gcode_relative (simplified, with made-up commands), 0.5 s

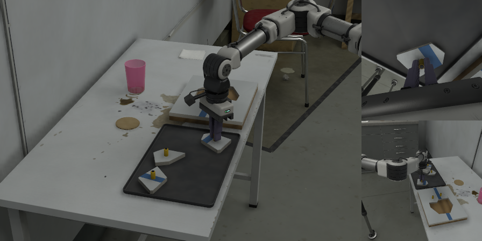R 668 230 786, 0 0 -100, 93 -38 0, 12. Base. Camera -168 1555 1701, 52 -71 -48, -81 -59 0

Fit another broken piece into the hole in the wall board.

G91 G1 X2.1 Y-2.8 Z23.9 A0.0 B0.0 C-3.7 S0.0
